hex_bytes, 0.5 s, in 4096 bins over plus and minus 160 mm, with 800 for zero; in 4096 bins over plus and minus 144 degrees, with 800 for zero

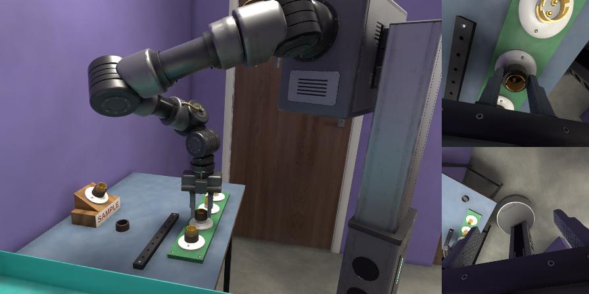R 188 -31 1231, 0 100 0, 85 0 53, 110. L -40 400 742, 0 100 0, 100 0 -2, 36. Camera 453, 1 26 97, 100 -4 0

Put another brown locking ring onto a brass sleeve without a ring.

8008008008008008000007FD808822800800800FEA
